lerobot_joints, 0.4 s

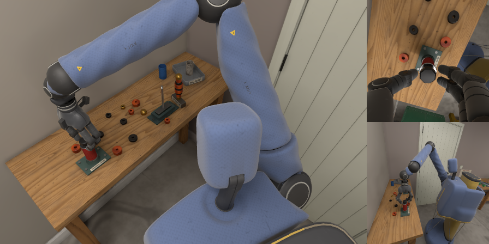R joints 147 -8 -113 102 -43 47 -10, 533 289 142, 1 0 -100, -77 -63 -1, 44, tips 0 -34 177, 15 32 178, -15 33 178. Torso joints 453. Base. Camera -118 190 881, 60 -28 -75, -41 -91 2
{"j1.pos": 146.9, "j2.pos": -7.9, "j3.pos": -113.3, "j4.pos": 102.3, "j5.pos": -43.1, "j6.pos": 47.3, "j7.pos": -10.2, "grip.pos": 29, "thumb_x.pos": 0.0, "thumb_y.pos": -34.3, "thumb_z.pos": 176.9, "index_x.pos": 15.2, "index_y.pos": 32.2, "index_z.pos": 177.7, "middle_x.pos": -15.2, "middle_y.pos": 33.0, "middle_z.pos": 178.5, "t1.pos": 452.6, "forward.pos": 0.0, "left.pos": 0.0, "turn_left.pos": 0.0}

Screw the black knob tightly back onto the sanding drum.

{"j1.pos": 152.6, "j2.pos": -10.3, "j3.pos": -120.0, "j4.pos": 103.0, "j5.pos": -29.9, "j6.pos": 49.9, "j7.pos": -54.9, "grip.pos": 29, "thumb_x.pos": 0.0, "thumb_y.pos": -34.3, "thumb_z.pos": 176.9, "index_x.pos": 15.2, "index_y.pos": 32.3, "index_z.pos": 177.7, "middle_x.pos": -15.2, "middle_y.pos": 32.8, "middle_z.pos": 178.5, "t1.pos": 452.3, "forward.pos": 0.1, "left.pos": 0.0, "turn_left.pos": 0.0}
